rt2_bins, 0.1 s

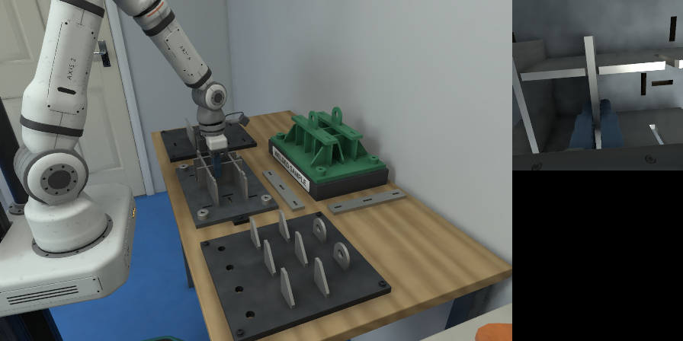R 403 184 43, 0 0 -100, 14 -99 0, 6. Base. Camera 337 -709 527, 17 86 -48, 98 -22 -3

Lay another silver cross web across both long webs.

0 128 128 127 128 128 128 209 128 128 128
